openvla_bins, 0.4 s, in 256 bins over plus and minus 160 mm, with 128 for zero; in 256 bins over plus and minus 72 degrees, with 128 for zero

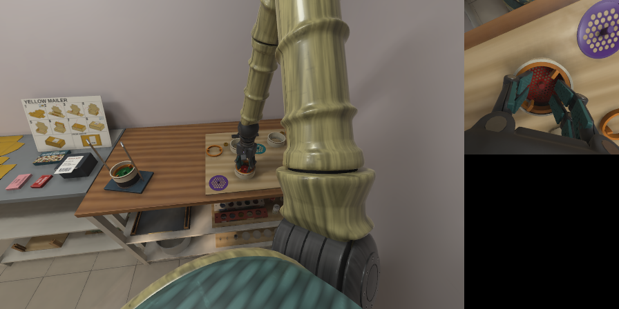R 66 59 846, 0 73 68, -86 -35 37, 53. Base. Head -44 43. Camera 677, 0 -73 -68

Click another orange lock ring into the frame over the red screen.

128 135 136 128 128 128 121 128 128 128 128 128
